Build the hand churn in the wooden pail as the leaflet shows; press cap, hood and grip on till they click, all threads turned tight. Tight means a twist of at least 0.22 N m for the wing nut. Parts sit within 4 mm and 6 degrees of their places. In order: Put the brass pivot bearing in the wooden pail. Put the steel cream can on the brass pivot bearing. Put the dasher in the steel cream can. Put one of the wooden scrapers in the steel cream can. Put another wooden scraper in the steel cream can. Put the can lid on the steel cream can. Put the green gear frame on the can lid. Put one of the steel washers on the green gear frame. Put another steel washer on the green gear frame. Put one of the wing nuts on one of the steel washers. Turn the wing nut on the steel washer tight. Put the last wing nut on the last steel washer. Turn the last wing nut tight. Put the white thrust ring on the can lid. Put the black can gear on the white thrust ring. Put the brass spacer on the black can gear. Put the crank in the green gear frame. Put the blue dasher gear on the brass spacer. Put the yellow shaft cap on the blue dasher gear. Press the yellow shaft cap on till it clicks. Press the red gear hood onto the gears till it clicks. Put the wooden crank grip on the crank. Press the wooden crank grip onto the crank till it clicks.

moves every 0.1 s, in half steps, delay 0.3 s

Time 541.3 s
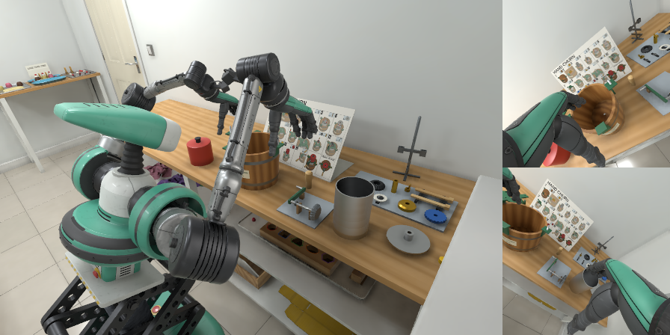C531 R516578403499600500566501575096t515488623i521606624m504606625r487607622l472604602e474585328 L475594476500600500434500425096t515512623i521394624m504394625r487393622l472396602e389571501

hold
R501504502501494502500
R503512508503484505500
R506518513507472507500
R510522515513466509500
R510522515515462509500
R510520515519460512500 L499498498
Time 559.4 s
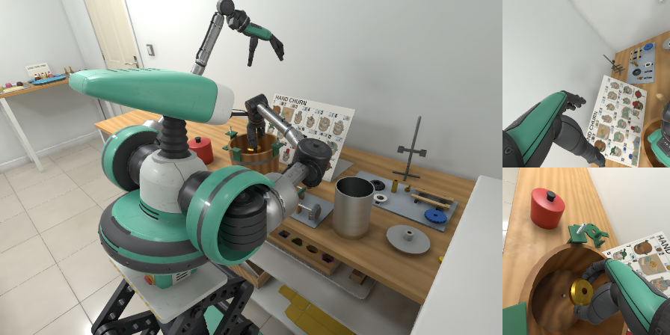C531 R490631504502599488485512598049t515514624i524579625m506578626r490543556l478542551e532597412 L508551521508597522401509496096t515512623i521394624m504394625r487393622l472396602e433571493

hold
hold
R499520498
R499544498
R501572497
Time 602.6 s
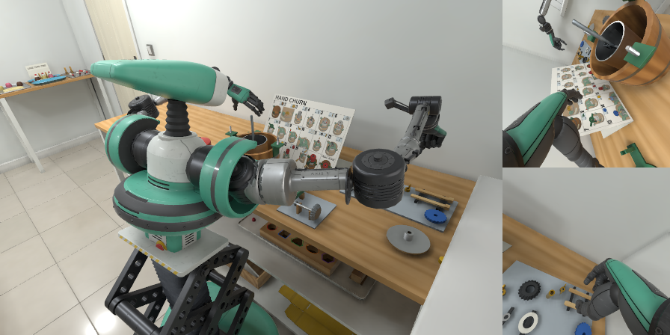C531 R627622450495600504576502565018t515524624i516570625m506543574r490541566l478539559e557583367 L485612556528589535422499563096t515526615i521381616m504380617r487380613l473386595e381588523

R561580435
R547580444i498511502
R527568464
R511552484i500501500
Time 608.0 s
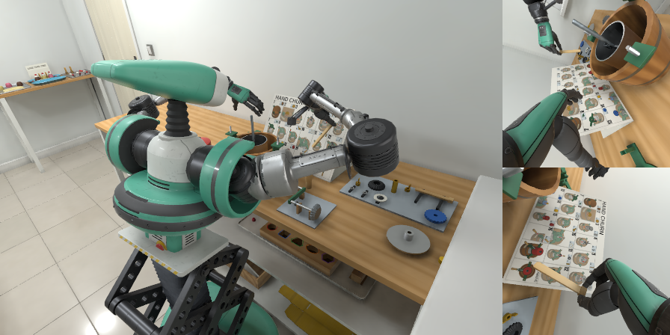C531 R563605490567573513481500598006t515533624i515561626m506545563r490543556l478542550e557571379 L485612557528589535422499563096t515526615i521381616m504380617r487380613l473386595e381588523

R387456538515464474500e485464543
R389456537516466476500e483466544
R388456535517466478500e482470547
R388456535518468479500e480472551
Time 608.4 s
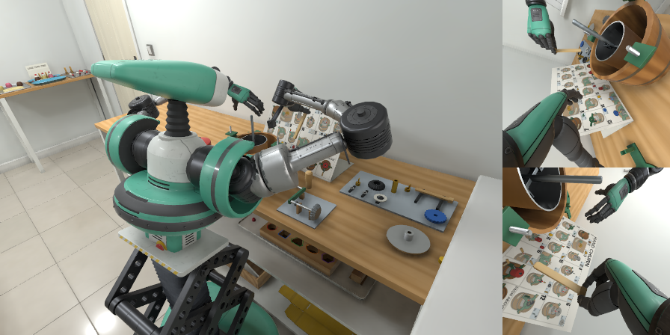C531 R538594502574554539453500588006t515533624i515561626m506545563r490543556l478542550e555565388 L485612556528589535422499563096t515526615i521381616m504380617r487380613l473386595e381588523

R388452535519468481500e476472553
R387454534519470481500e471472556
R388452533518472484500e467472556
R387452531518474487500e464474558
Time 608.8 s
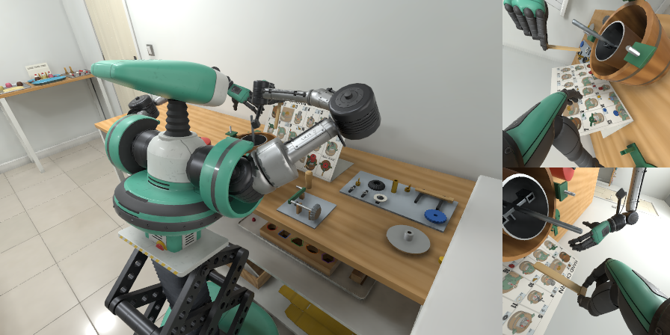C531 R515584510570536561434500575006t515533624i515561626m506545563r490543556l478542550e551558398 L485612557528589535422499563096t515526615i521381616m504380617r487380613l473386595e381588523

R389450530517476489500e463476557
R395454528515480490500e457476556
R406458524514482491500e455478549
R426466518510488494500t502512496i502488496
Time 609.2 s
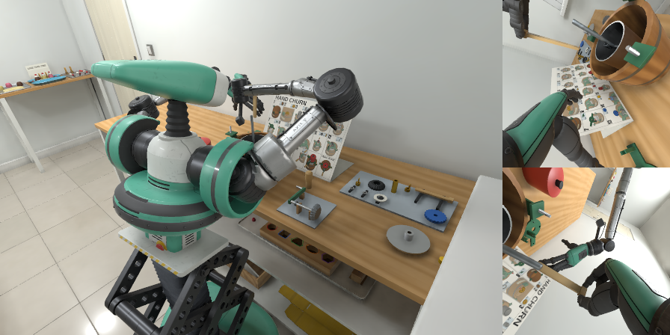C531 R491574517560520578421500561006t515533624i515561626m506545563r490543556l478542550e545552409 L485612557528589535422499563096t515526615i521381616m504380617r487380613l473386595e381588523

R451476512507492496500
R475488506
hold
hold
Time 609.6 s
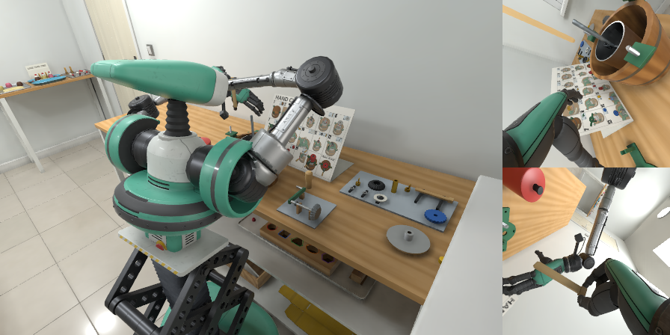C531 R472566523551510586414500551005t515533624i515561626m506545563r490543556l478542550e536547419 L485612557528589535422499563096t515526615i521381616m504380617r487380613l473386595e381587523

hold
R502500499500498500500
hold
B499496500
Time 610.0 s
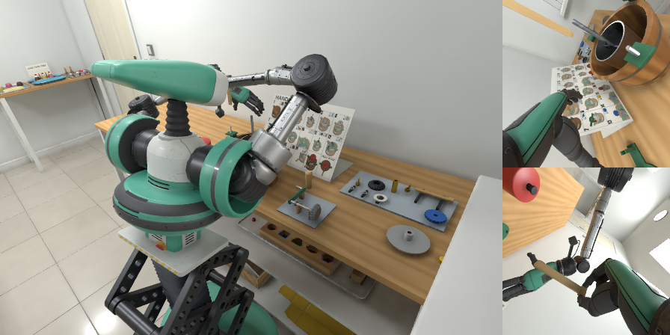C531 R468564524549508587413500550005t515533624i516560626m506545563r490543556l478542550e534546421 L485612557528589535422499563096t515526615i521381616m504380617r487380613l473386595e381588523

B496486500
R501498497 B491473501
B487462501
B486457501
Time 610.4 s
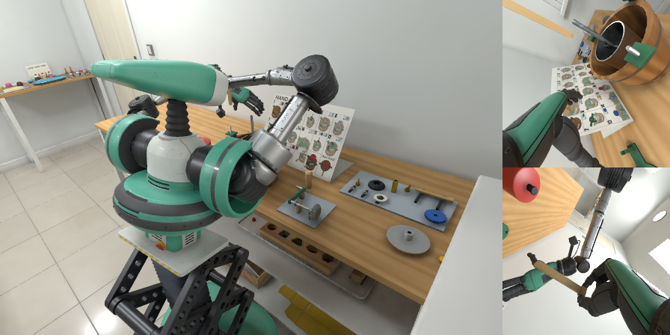C531 R469564524549508587413500549005t515533624i516560626m506545563r490543556l478542550e535547421 L485612556528589535422500563096t515526615i521381616m504380617r487380613l473386595e382588523

B487459501
B490470501
B495485501
hold
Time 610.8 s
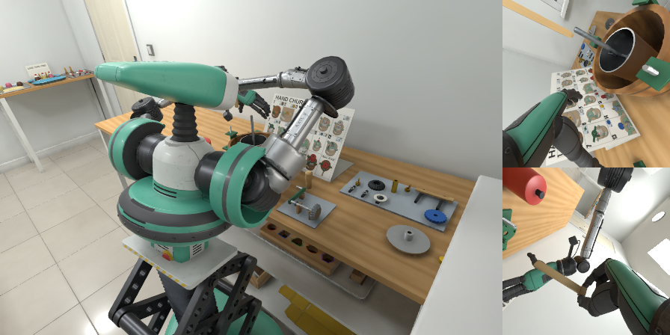C531 R477564512549508587413500549005t515533624i516560626m506545563r490543556l478542550e543547410 L493612545528589535422500563096t515526615i521381616m504380617r487380613l473386595e390588511

hold
hold
hold
hold
